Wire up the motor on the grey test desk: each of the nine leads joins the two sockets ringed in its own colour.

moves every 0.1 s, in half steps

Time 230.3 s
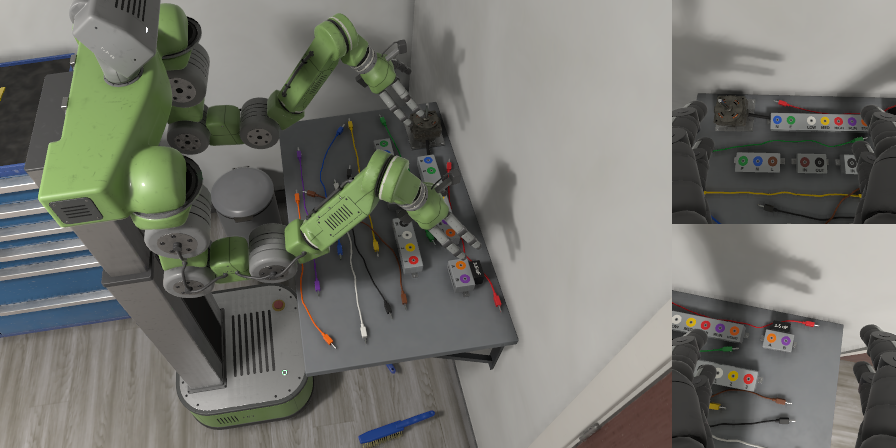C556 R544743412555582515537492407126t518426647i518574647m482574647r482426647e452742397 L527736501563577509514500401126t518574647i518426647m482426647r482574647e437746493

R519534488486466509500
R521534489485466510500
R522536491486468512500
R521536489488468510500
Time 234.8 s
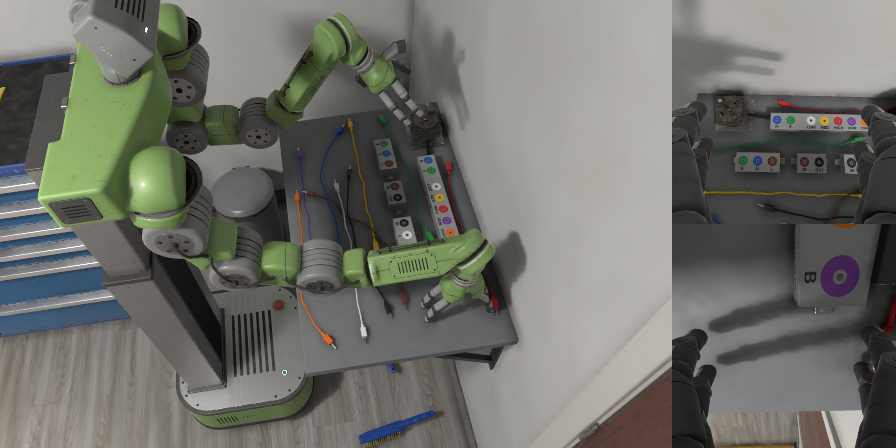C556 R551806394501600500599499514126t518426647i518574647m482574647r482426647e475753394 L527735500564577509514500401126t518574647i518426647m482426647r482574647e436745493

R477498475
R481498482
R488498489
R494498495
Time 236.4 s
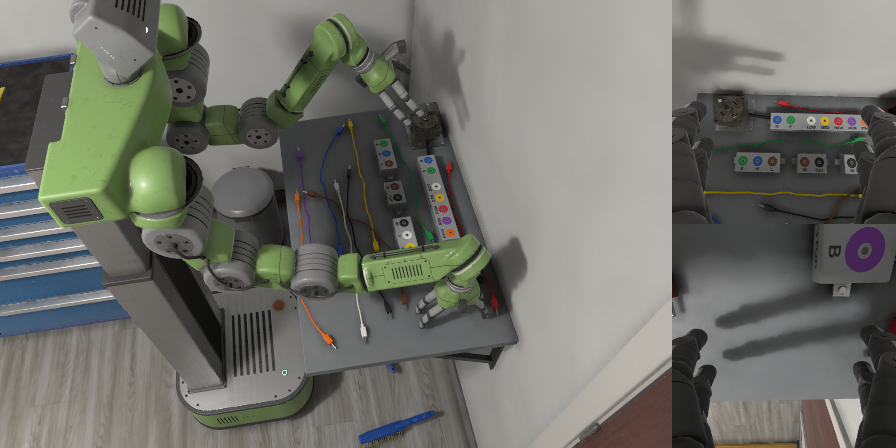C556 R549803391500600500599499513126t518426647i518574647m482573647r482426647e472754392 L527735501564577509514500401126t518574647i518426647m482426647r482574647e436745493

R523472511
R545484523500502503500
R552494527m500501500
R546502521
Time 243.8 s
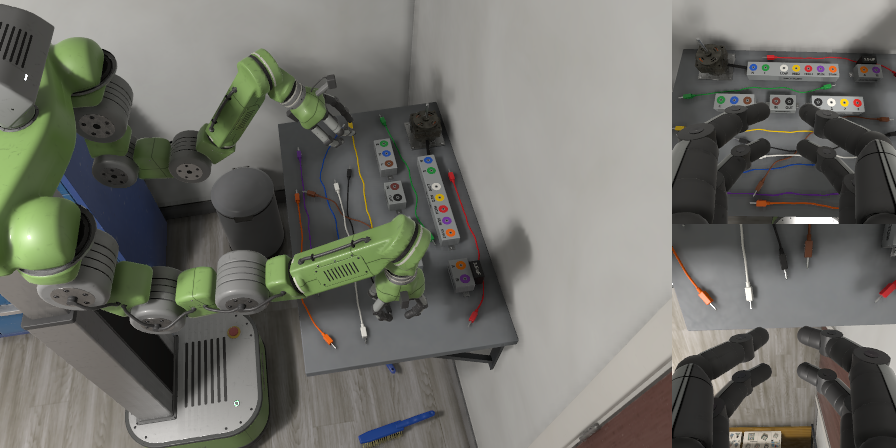C556 R515765376499600500599501512024t518480647i518520646m482520646r482480646e441726372 L489736475564577509514500401024t518520646i518480646m482480646r482520646e398745468

R494508500e503512500 L494508500e501512501
R496520499e503522500 L494520500e503522500
R497524500e503524500 L497524500e503524500
R497512500e503514500 L500514500e503514500
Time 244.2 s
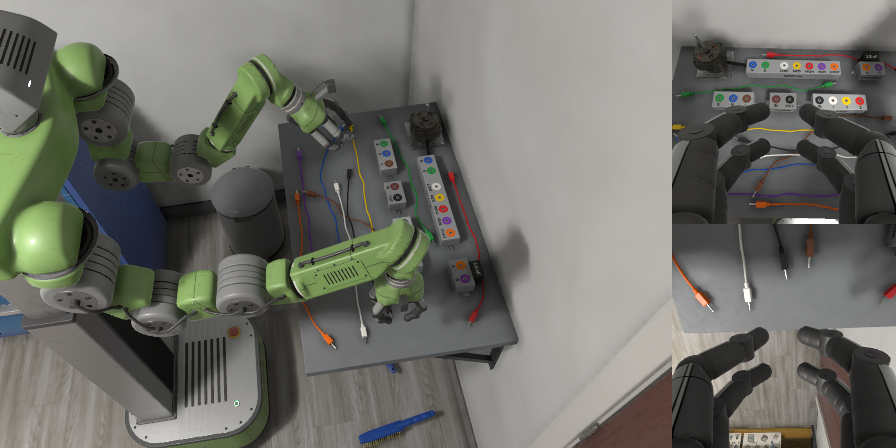C556 R514769376499600500599501512024t518480647i518520646m482520646r482480646e441729372 L489739475564577509514500401024t518520646i518480646m482480646r482520646e398749468

R497502500
hold
hold
hold
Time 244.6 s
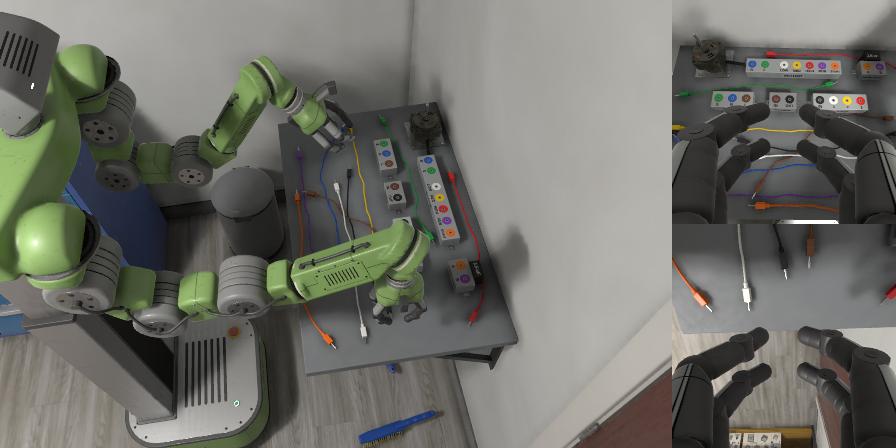C556 R514769376499600500599501512024t518480647i518520646m482520646r482480646e441730372 L489740475564577509514500401024t518520646i518480646m482480646r482520646e398750468

R470510505500490500500 L492506500503508503500t500499500i500501500m500501500r500499500
R442522509500480500500 L486516500504516507500t500498499i500504499m500504499r500497499
R417534512500470500500 L479524502507524510500t500494498i500509497m500509497r500492497
R401538517500464500500 L473530502509530511500t500499500i500501500m500501500r500499500
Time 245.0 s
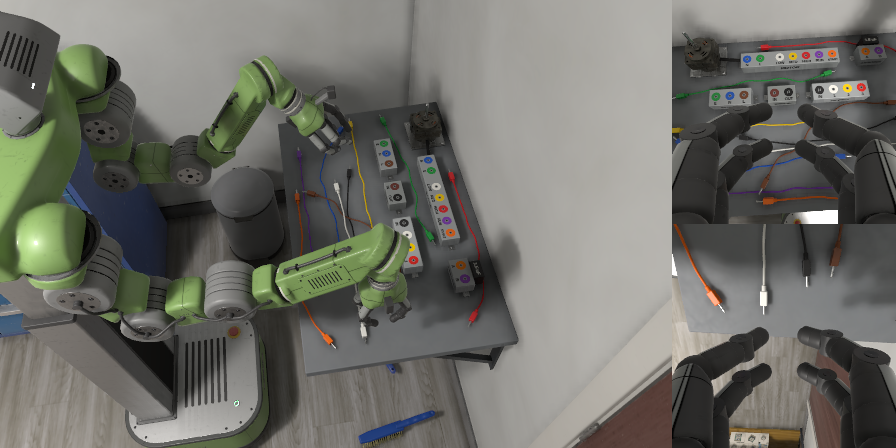C556 R504774378500600500597500525024t518480647i518520646m482520646r482480646e431736372 L487743475561579505503504400018t518518645i518484645m482484645r482517645e396750469

R394544519500462500500 L472536504509532514500t500497500i500504499m500504499r500496499
R397548516500462500500 L473538502510532515500t500503502i500495502m500495502r500504502
R401554514499460501500e404538497 L475538501510534515500t500502501i500496501m500496501e494504503
R408558513500462503500e412540497 L475536501509534514500e490504505
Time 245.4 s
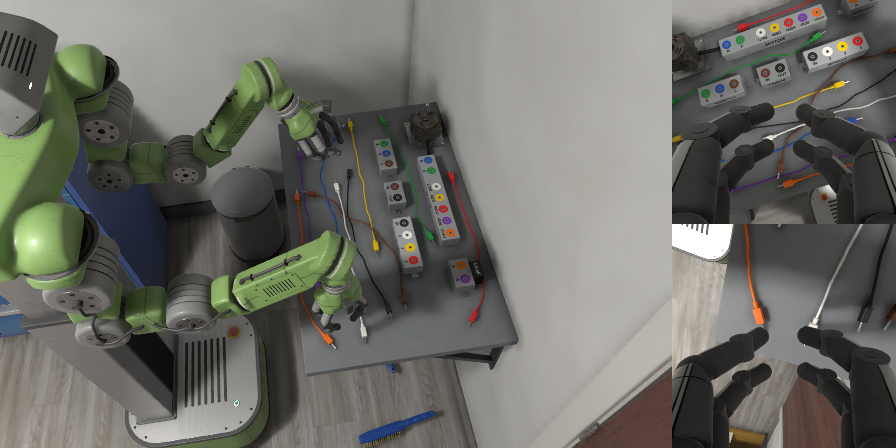C556 R482784381501600500586499552024t518480647i518520646m482520646r482480646e409748372 L481752476552585497477511403020t518518647i518483646m482483646r482518646e393752470

R431560509500474503500e455526496 L473538502509532514500e490506505
R456556506500486503500 L472538501510532515500
R479536502 L473538502510534515500
L473538502510534515500
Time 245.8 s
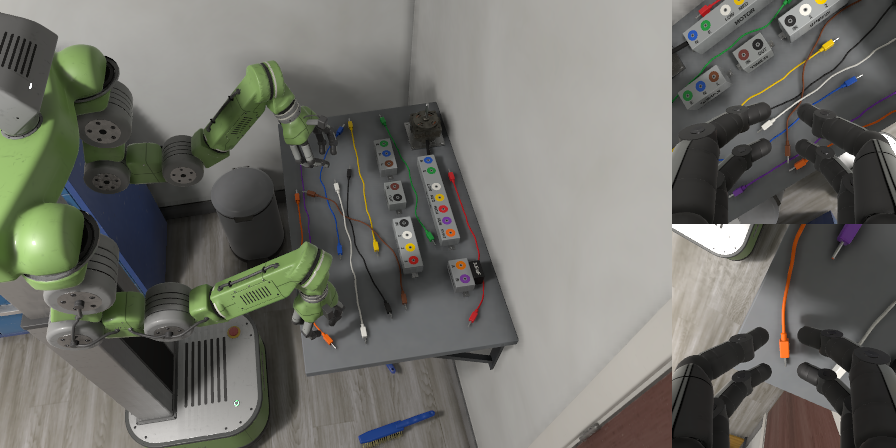C556 R472795383500600500578500562024t518480647i518520646m482520646r482480646e399754372 L475760476541591492452514413022t518519647i518481646m482481646r482519646e391753471

L472538501510532515500
L470536499512532514500
R497498500e504514501 L469536501510534512500e496498499
L470538502509534514500e493504499
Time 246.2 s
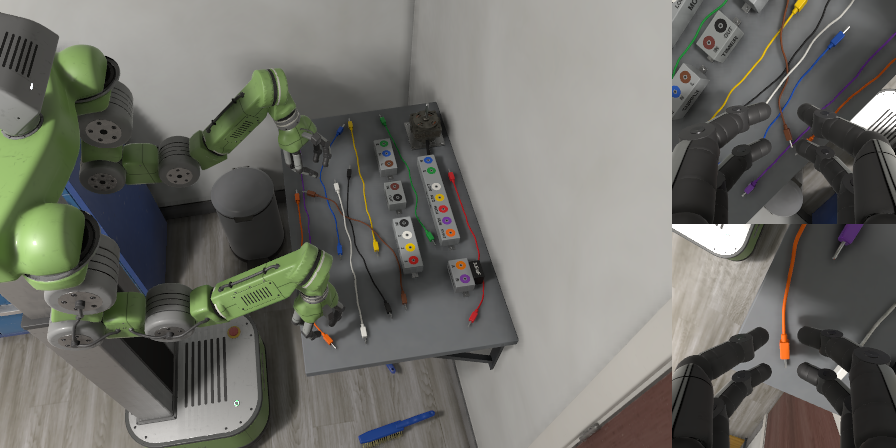C556 R472795383500600500578500562024t518480647i518520646m482520646r482480646e399755372 L469769476529595490431514429022t518519647i518481646m482481646r482519646e388753471

L472538501510532515500e494502497
L472538501510532515500e493500496
L472540501510534515500
L472540501510534515500
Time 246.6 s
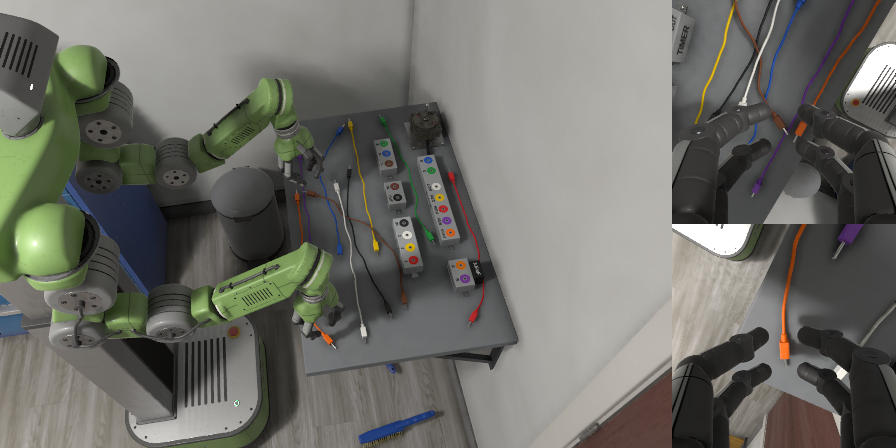C556 R472795383500600500578500562024t518480647i518520646m482520646r482480646e399756372 L462778477516598492414510450022t518519647i518481646m482481646r482519646e386754470

L472538501512532514500
L472538501510532512500
L473540502509534514500
L476542502509532514500
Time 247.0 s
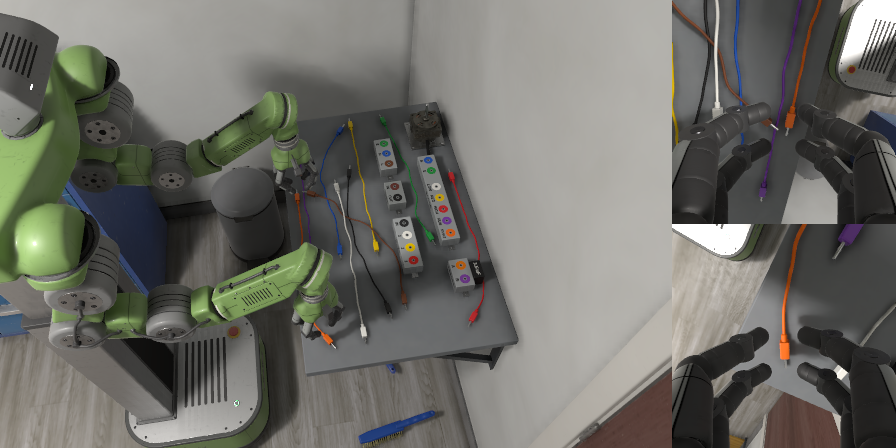C556 R472795383500600500578500562024t518480647i518520646m482520646r482480646e399756372 L456786477504600497404504474022t518519647i518481646m482481646r482519646e384755469

L480546501507520510500
L487544502
L494526500
L497508500500500500500
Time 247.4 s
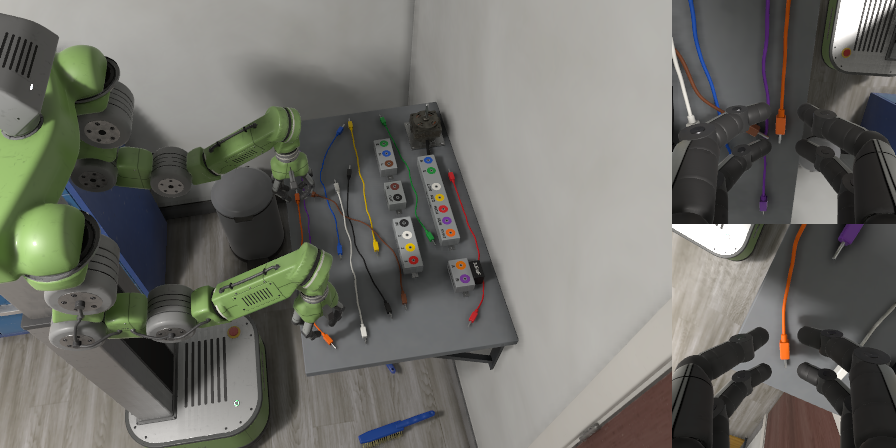C556 R472795383500600500578500562024t518480647i518520646m482520646r482480646e399756372 L454795477500600500402500483022t518519647i518481646m482481646r482519646e382760468

hold
hold
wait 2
R499504499500498500500 L497520497501502487500t500499500i500501500m500501500r500499500
R499510499e503502500 L497540497502504474500t500495498i500507498m500507498r500493498e453560494
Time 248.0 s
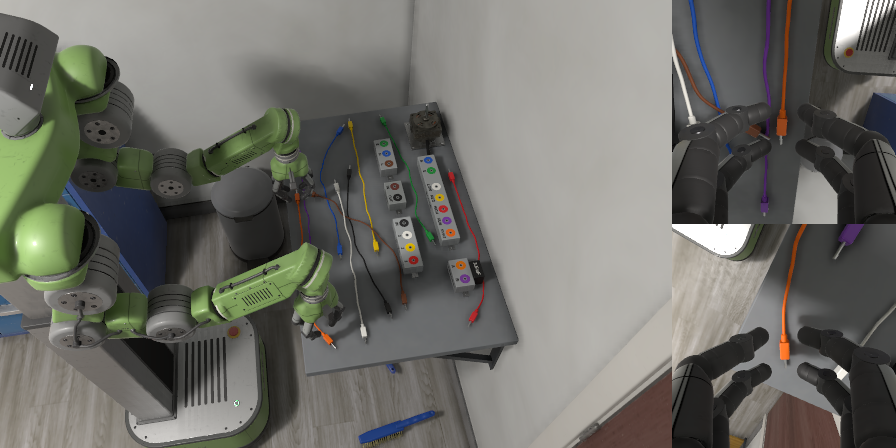C556 R472796383500600500578500563024t518480647i518520646m482520646r482480646e399756372 L454797477503600500401503483022t518518647i518481646m482481646r482519646e381763468

R499514499499496499500 L497544497504504476500t500498500i500501500m500501500r500498500
R496516499499496499500 L497536500504502487500t500497499i500504499m500504499r500496499
R497518500501496499500 L499528499503500494500t500493498i500509497m500509497r500491497
R501518499 L499524499500500497500t500499500i500502500m500502500r500498500
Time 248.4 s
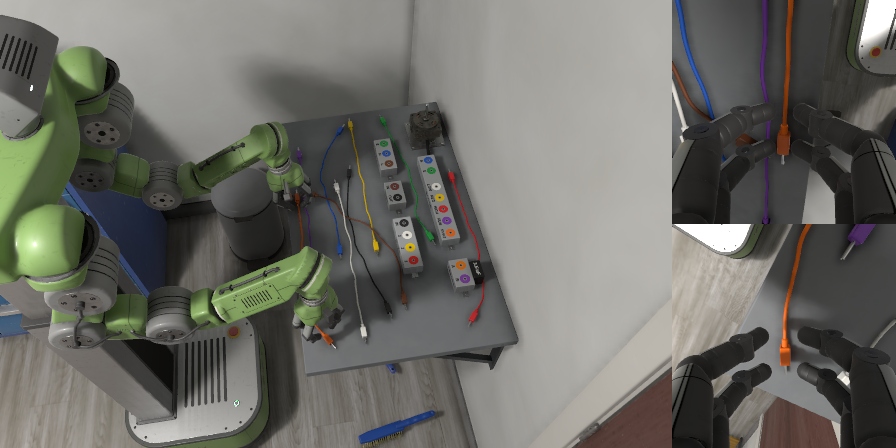C556 R472799383500600500576500565024t518480647i518520646m482520646r482480646e399758372 L454805477515599503402515485011t518513645i518487645m482487645r482513645e373772467

R501518499500498500500 Lt500493498i500510497m500510497r500490497
R499514499500496500500 L497504500t500500502i500499503m500499503r500505503
R497512500 Lt500499502i500500502m500494503r500505502
R497512500 L497504500500500503500t500499502i500500502
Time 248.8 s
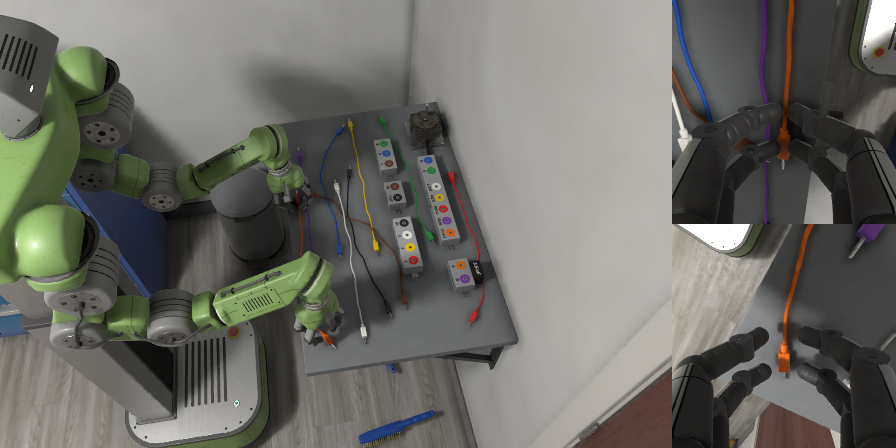C556 R472803383500600500575500566024t518480647i518520646m482520646r482480646e398761372 L454806477516599502402516485005t518511646i518490646m482490645r482513646e373772467

R499510501 L493502499499500510500t500496501i500504501m500494502
R500508500 L490500499495500517500t500495500
R500508500 L493502499495500520500t500495500i500505500
R500508500 L493508499498500520500t500497498i500504497m500506498r500495498
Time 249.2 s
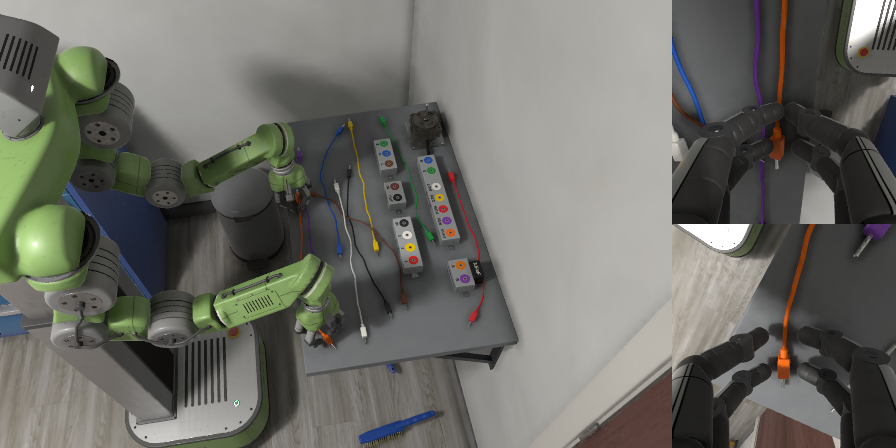C556 R472805383500600500575500566024t518480647i518520646m482520646r482480646e398762371 L453806477506600501401507485000t518506647i518493647m482483646r482515646e377769468

R497508500 L493508499498500514500t500501499i500501498m500505499r500497499
R497506500 L493510499t500508499i500493499m500501500r500501500e504486501
R497506500 Lt500512500i500489500m500496501r500506501e497488500
R499504501e501508501 Li500489501m500496502
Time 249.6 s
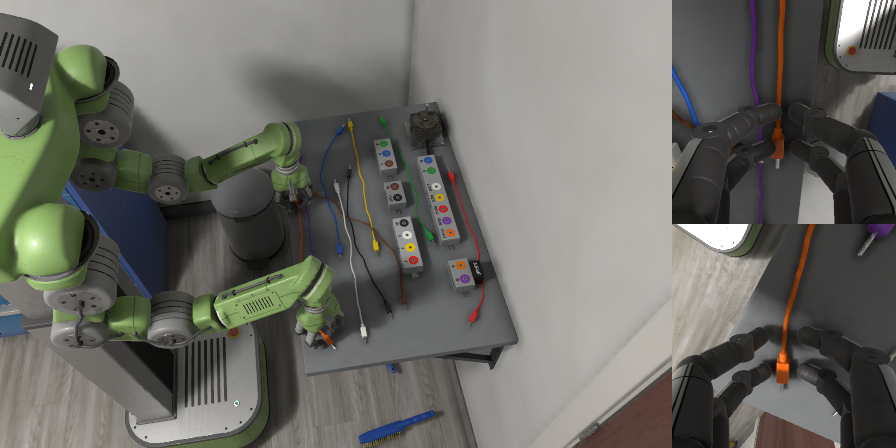C556 R472807383500600500575500566024t518480647i518520646m482520646r482480646e398762371 L453806477501600501401501486009t518513646i518488646m482485645r482515646e379765468

R497506500 Lm500496503r500504501
R500504500t500503500i500498500m500498500r500502500 L496510499m500496503
R500502500t500503499i500497499m500497499r500503499 L496512499i500499500m500495503
Rt500508497i500489496m500489496r500511496 L496514499
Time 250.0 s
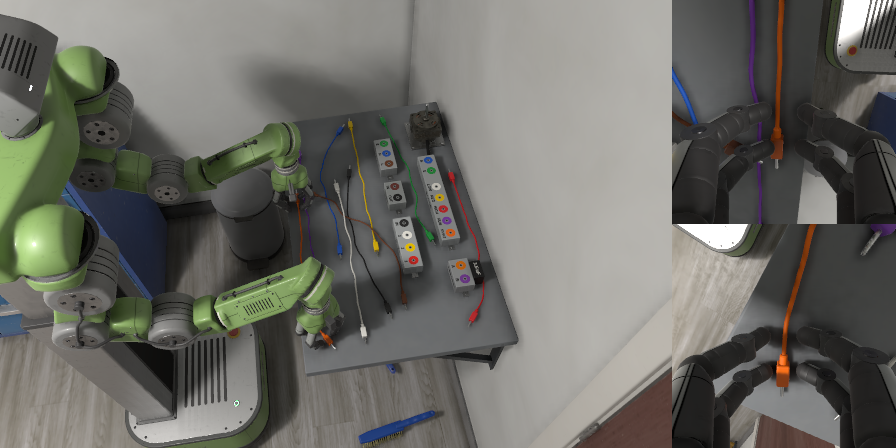C556 R472808383500600500575500566021t518482646i518518646m482518646r482481646e398764371 L453806477501600501401502485021t518518646i518481647m482484645r482518647e379765468

R497502500t500513495i500481493m500481493r500519493 L494514500t500497500i500503500m500497503r500497500
Rt500518492i500475488m500475488r500525488 L494514500t500495500i500505500m500496502r500495500
Rt500516492i500478488m500475487r500525487 Lr500495500
Rt500513494i500481490m500473486r500527486 Lt500495500i500505500r500495500
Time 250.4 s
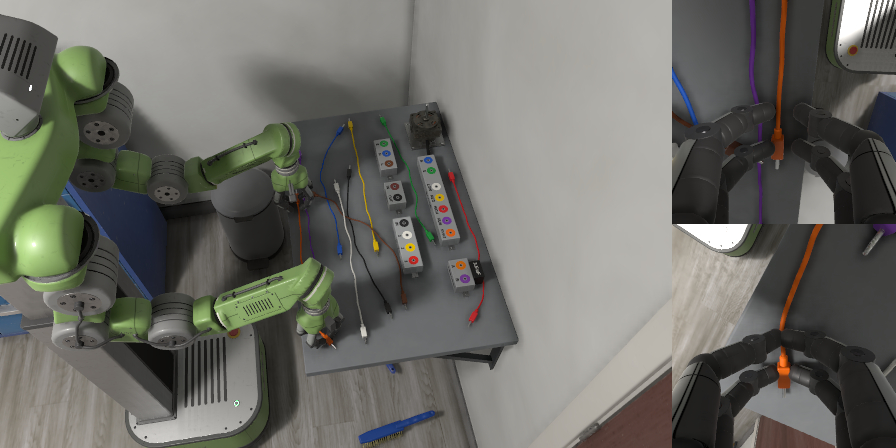C556 R472808382500600500575500566000t518493642i518504641m482511643r482488644e398764371 L453806477502600501401502486013t518514646i518485647m482484644r482514647e379766468

Rt500513494r500528486 Lt500495500i500505500m500494503r500495500
Rm500473486 Lt500495500i500505500r500495500
Rt500514493i500480489 Lt500495500i500505500r500495500
Rm500472485r500529485 Lt500495500i500505500r500494500
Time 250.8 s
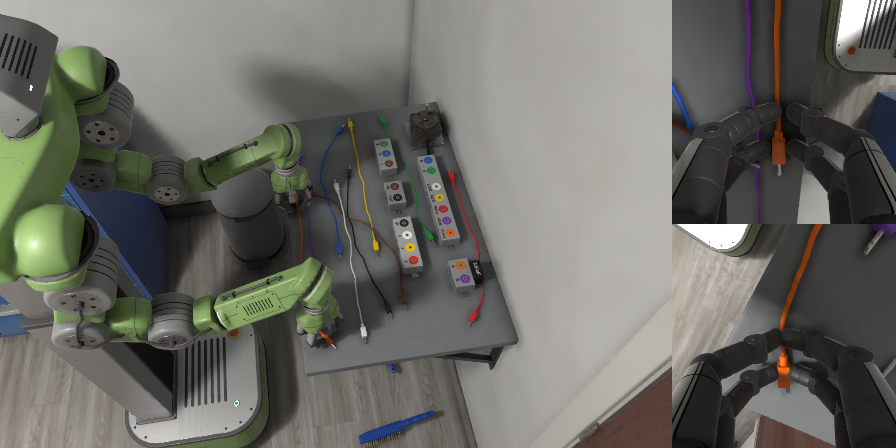C556 R472808382500600500575500566000t518494643i518504642m482510644r482488644e398764371 L452808477501600500401501486002t518508646i518490646m482479646r482509647e378766468

Rt500515492 Lt500495500i500499500r500494500
Ri500479488m500472484r500530484 Lt500495500i500499500m500499500r500494500
R499498501m500471484 L496502499t500495500r500499500
R499494501 L499496499t500497498i500506498m500506498r500494497
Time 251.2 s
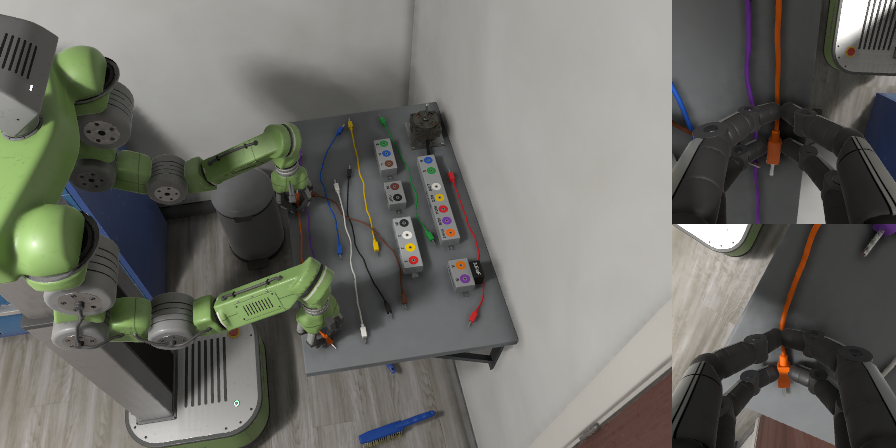C556 R472808383500600500575500566000t518494643i518504642m482510644r482488645e398764371 L452807477501600500401501485000t518503647i518489647m482478647r482504647e378766468

R499486501 L499488499t500490495i500518493m500518495r500484492
R497474503t500516492 L498476496t500483489i500529485m500529488r500473484
R494466503 L497468494t500478486i500534479m500535483r500467478
R494464503 L497464494
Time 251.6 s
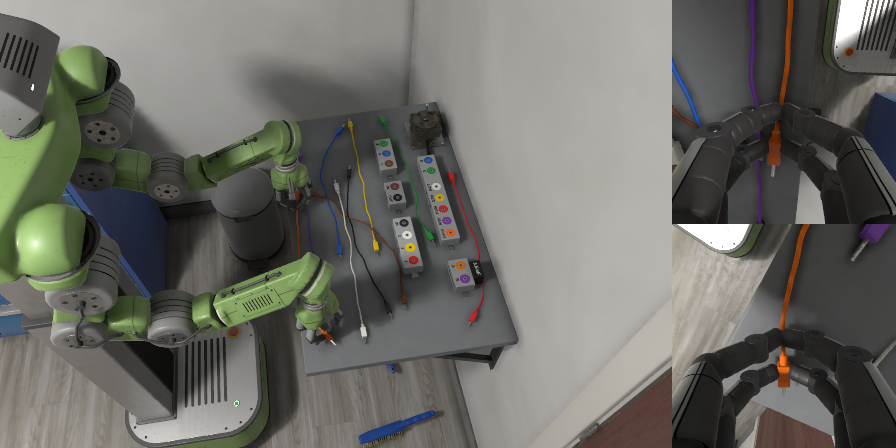C556 R472803383500600500575500566000t518494644i518504642m482510645r482488645e398761372 L452803476500600500401500485000t518502646i518492646m482481646r482503646e379763468

R494470503i500478487m500470483r500531483 L498468496
R496482502t500516491 L500480497
hold
R499498501
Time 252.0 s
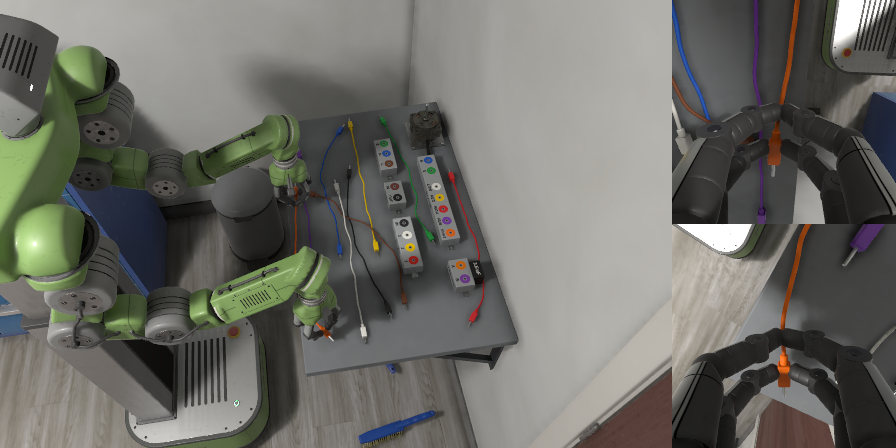C556 R471799384500600500575500566000t518494644i518504642m482511645r482489645e398759372 L452799475500600500401500486000t518502646i518492646m482481646r482503646e379760468

hold
hold
hold
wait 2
R497490506501502499500 L500492494499498499500
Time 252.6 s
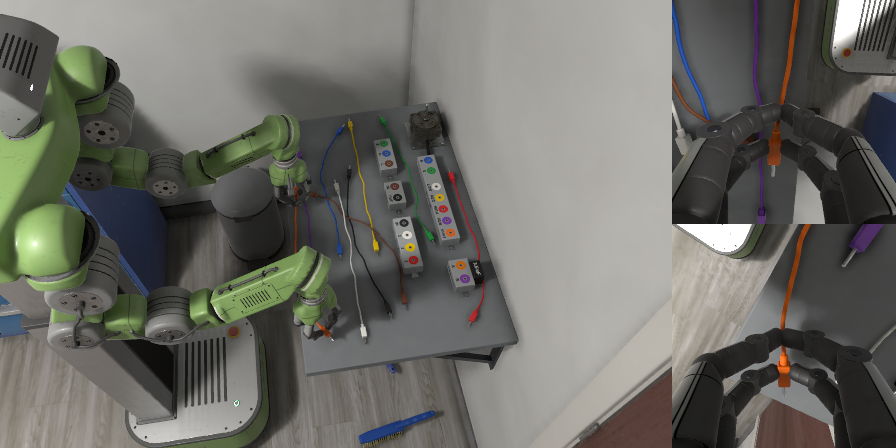C556 R471799384500600500575500566000t518494644i518504642m482511645r482489645e398758372 L452799476500600500401500485000t518502646i518492646m482481646r482503646e379760468

R499478516506506500500 L502484489497496497500
R508464529516514498500 L509474484491492492500
R521454539523522496500e521480501 L519466482483486486500
R534452540527526495500e533488500 L529466486481484485500
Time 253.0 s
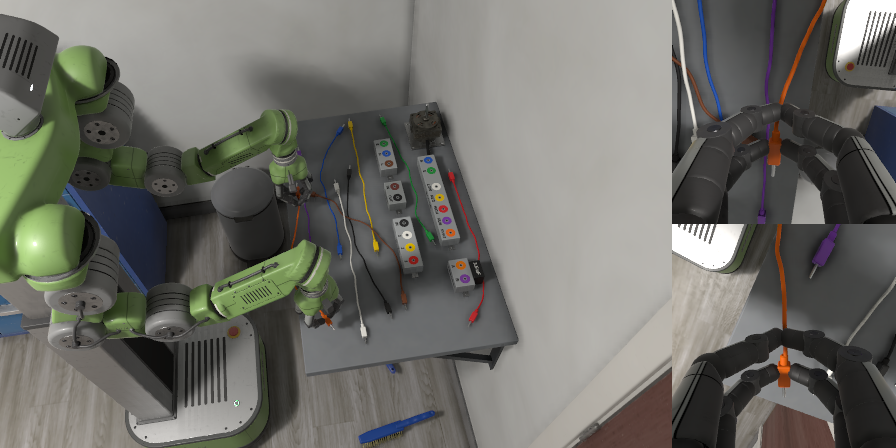C556 R473792390502599510581492558000t518494644i518504642m482511645r482489645e400754372 L455794472506600493402505479000t518502646i518492646m482481646r482503646e379758468

R542456540528526496500e535490500 L535470489481484485500r500468478e510496504
R546458538528526496500 L539474493480484484500
R549458535528526496500 L541474495480486484500
R549460535528526496500 L539474496481486482500
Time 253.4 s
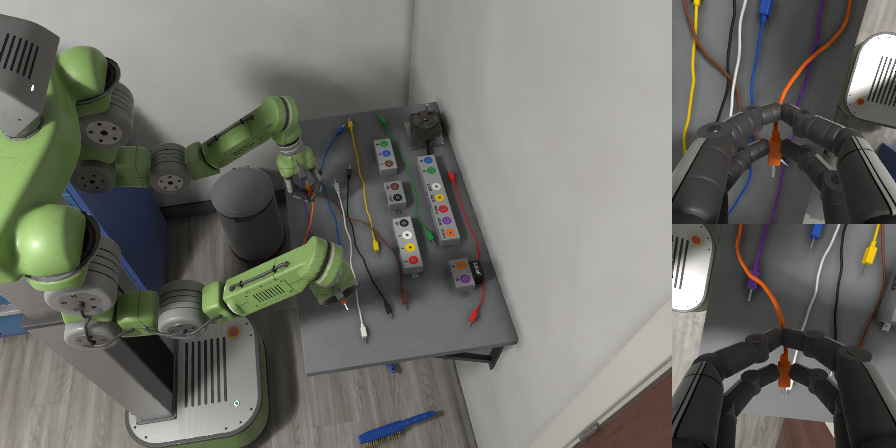C556 R484783399508595529590480538000t518494644i518504642m482511645r482489645e407752372 L464788470519596480406511467000t518502646i518492646m482481646r482503646e382757470

R549462535528526496500 L539476496481484482500t500485491i500524486m500525489r500475485
R551462534527526495500t500513493i500481490m500473486r500527486 L538478497481484485500t500492495i500514493m500516495r500484492
R552464532528526493500t500507496i500490495m500481492r500519492 L540478499481484485500t500500498i500504498m500506498r500494497
R555466532528528493500t500499500i500500501m500491497r500509497 L541482500480484484500t500500499i500502499m500505499r500494498
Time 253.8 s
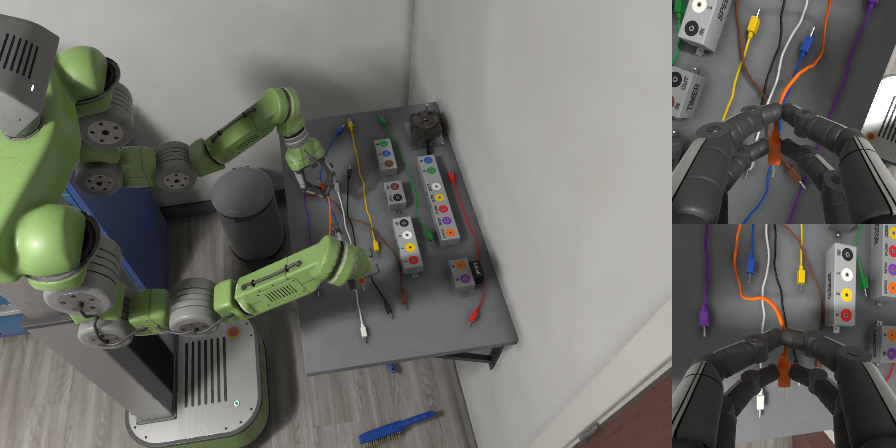C556 R496775407518587546595473515000t518493644i518504643m482511645r482488645e414750372 L474783469533590470413516454000t518504646i518492646m482480646r482504647e385758471

R556468531527528495500t500495501i500506502m500497499r500503499 L541482500481484482500t500500499
R556468531527526495500i500506502r500504499 L541480500483484484500
R556472528528526493500m500496499 L540480499481484482500
R559476525530528495500t500507497i500491495m500484493r500516493 L540482499480484484500t500498499
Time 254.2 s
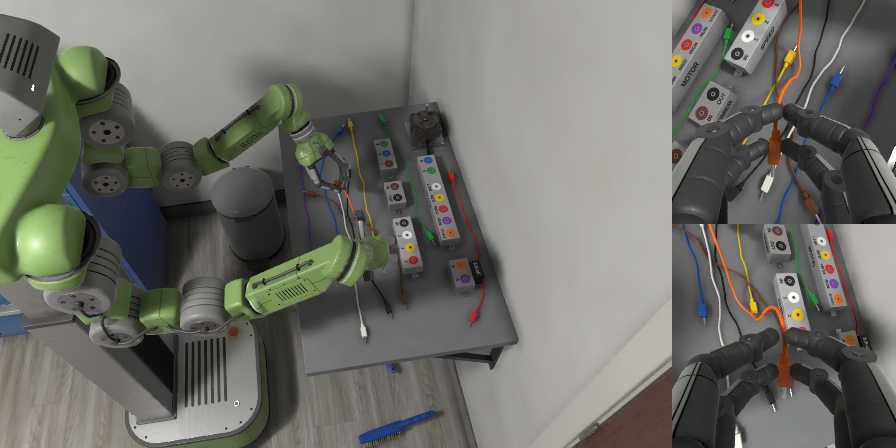C556 R509768414531576557595470490005t518489645i518509645m482512646r482487646e419750372 L484779469547580462421519441000t518505646i518492646m482479647r482504647e386760473

R560476524530528495500t500517492i500478488m500473486r500528485 L541482500480484484500
R563480524528528493500t500519490i500474484m500468481r500532481 L541482500483484484500
R566484521527528495500t500513493i500482489m500472484r500528484 L540482499483484484500
R566488518527526495500t500506497i500491496m500481491r500519491 L540484499480484484500
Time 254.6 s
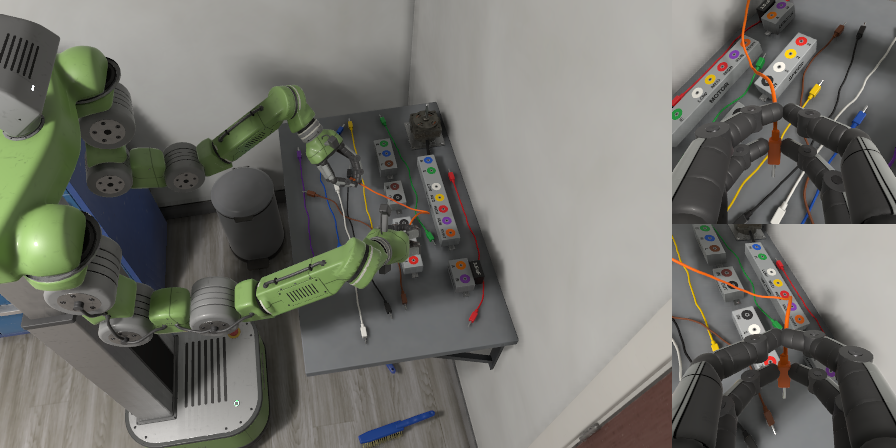C556 R524763420545562564589472465000t518494643i518504642m482511645r482489646e423750373 L494775469560568458431518430000t518505646i518492646m482479647r482504647e388762474

R566492515528526493500t500499501i500501501m500491497r500509497 L541482500481484482500i500503499
R567500511528528493500t500494502i500507503m500497499r500503499 L538484500481484482500t500497499
R567504508527528495500r500504499 L537484499481484482500
R567510505527528495500t500501499i500499499m500491496r500510496 L540482499481484485500
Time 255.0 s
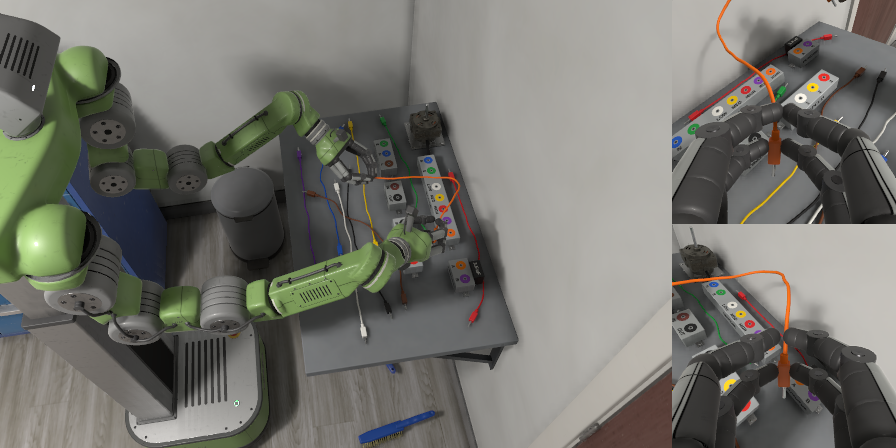C556 R539762422559547565580480443004t518489645i518509644m482512646r482487646e428752374 L503771469573554457442514420000t518505646i518492646m482479647r482504647e388765474

R565518506527528495500t500512494i500484492m500478489r500522489 L541482497481484485500
R562530507527528495500t500520489i500473484m500468481r500533481 L540486499481484482500
R555540505527528495500t500516491i500478486r500532481 L538484500481484482500
R544552503527528495500t500509496i500487493m500477488r500524488 L540484499480482484500
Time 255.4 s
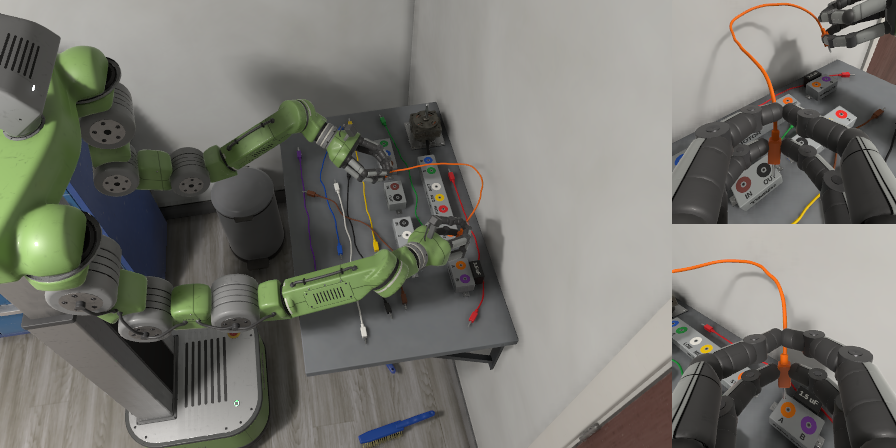C556 R554767424573533560566492425000t518493643i518504642m482511645r482489646e432754376 L513768469583539460453508412000t518505646i518492646m482479647r482504647e390767474

R531562502524526495500t500502499i500497499m500486494r500514494 L538484497481482485500
R517568499515516495500t500495502i500507503m500496499r500504499 L538484497483484484500
R507568498t500494502i500508503m500497499r500503499 L537486499483484484500
R501550499 L530488498485488486500
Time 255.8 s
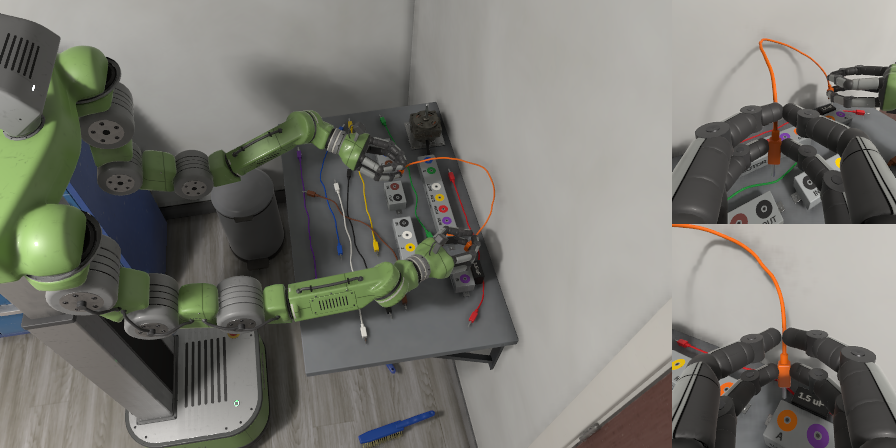C556 R560781424580524555556500417003t518489644i518508644m482512646r482487646e433760377 L522764469591523466465500406000t518505646i518492646m482479647r482504647e392769473

R497528500499502499500t500507497i500491496m500484493r500516493 L520492497490492490500
R497510500t500517491i500477487m500473485r500528485 L510494498494494495500
R496502502t500520490i500473484m500468481r500532481
Rt500512494i500482490m500472485r500528485
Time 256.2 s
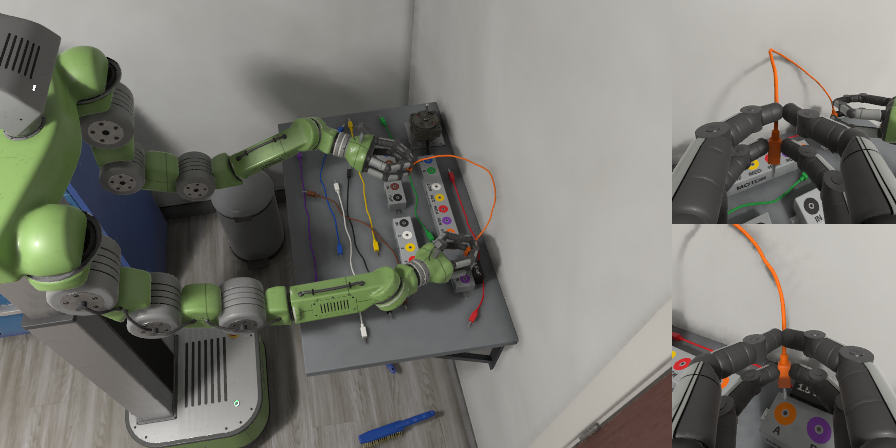C556 R560785424581524554556499417000t518494642i518504642m482511645r482489646e433761377 L526763469593518469469496405000t518505646i518492646m482479647r482504647e393769472

Rt500505498i500492496m500481491r500519491
Rt500498501i500501501m500491497r500509496
Rt500494502i500507503m500497499r500503499
Ri500507503 L499498499
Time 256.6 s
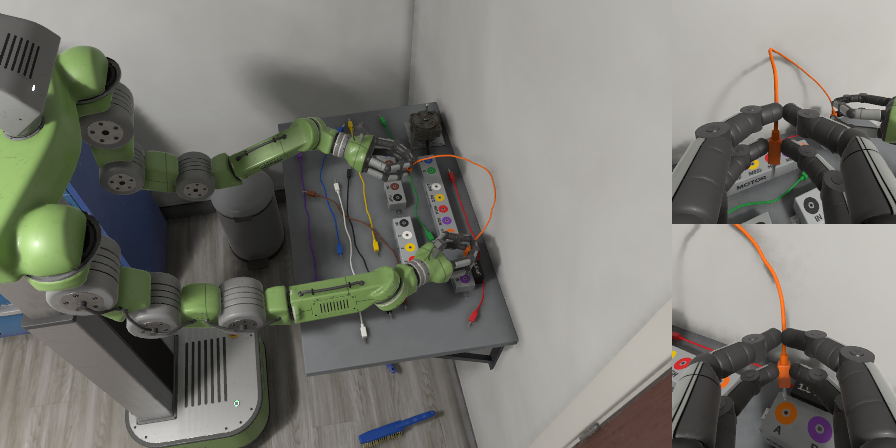C556 R560785424581524554556499417000t518491644i518506643m482512646r482488646e433761378 L526763469593518469469496405000t518505646i518492646m482479647r482504647e393769472

Rt500501500i500499500m500491497r500510497 L497498497
Rt500512495i500484492m500478489r500522489 L497498497
Rt500520490i500473484m500468481r500532481
Rt500516491i500478486
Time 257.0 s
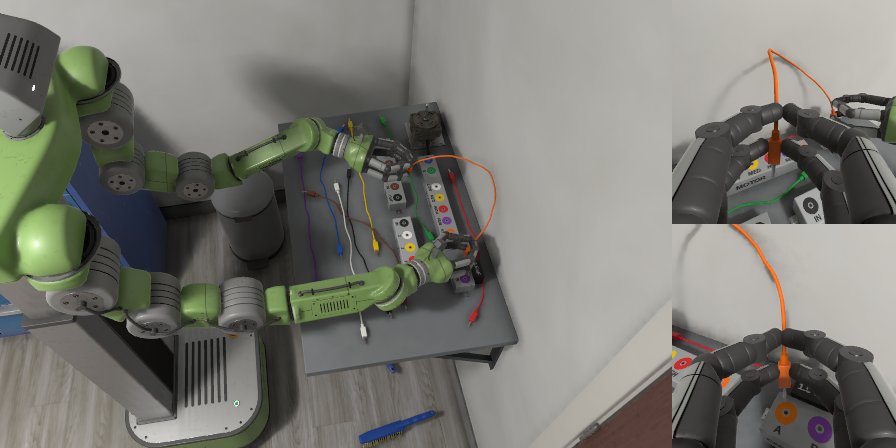C556 R560785424581524554556499417000t518494643i518504642m482511646r482489646e433761378 L526763468593518469469497405000t518505646i518492646m482479647r482504647e393769472

Rt500509495i500487493m500476488r500523488
Rt500501499i500497498m500486494r500514494
Rt500494502i500507503m500496499r500504499
Rt500494502i500508503m500497499r500503499
Ri500506503m500496499
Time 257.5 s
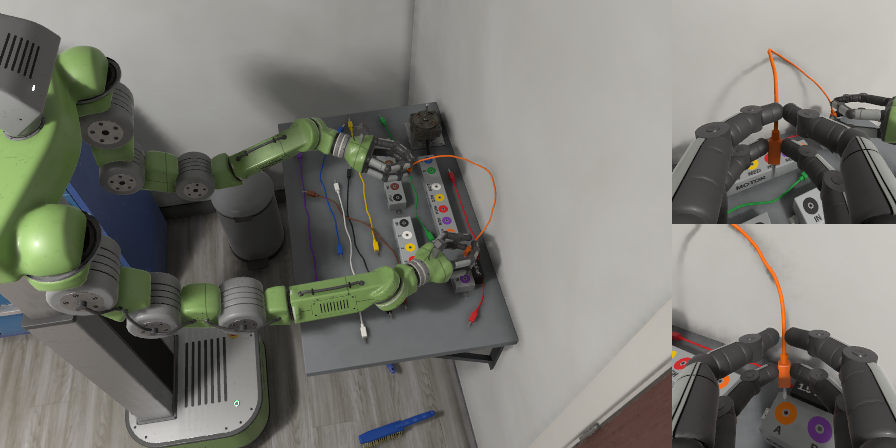C556 R560785424581524554556499417006t518488645i518510645m482512646r482487646e433761378 L526763468593518469469497405000t518505646i518492646m482479647r482504647e393769472

Rt500508496i500490495m500483492r500517492
R497502497t500518491i500476486m500472484r500529484
R496516496t500519490i500474484m500468481r500532481
R494528495t500511494i500483490m500473485r500527485
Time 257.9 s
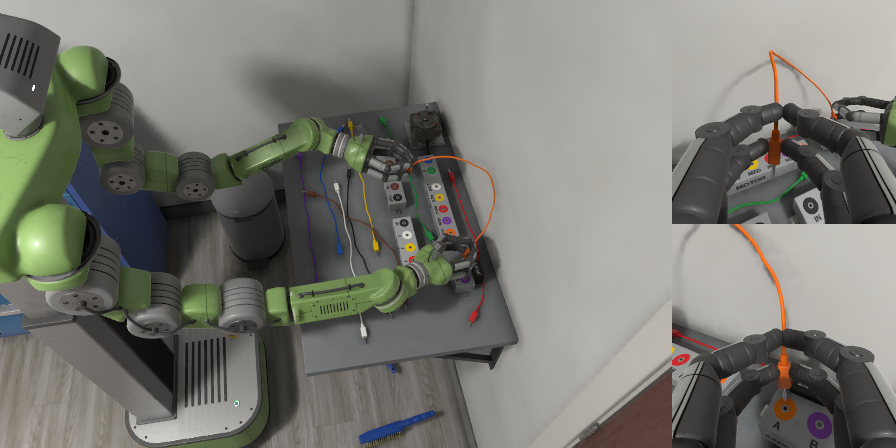C556 R560788423581524554556499417000t518494642i518504642m482511645r482489646e433762377 L526763468593518469469497405000t518505646i518492646m482479647r482504647e393769472

R494526495t500504498i500493497m500482492r500518492
R497516497t500497501i500502501m500492497r500508497
R497510497t500494502i500507503m500497499r500503499
R496506499i500507503
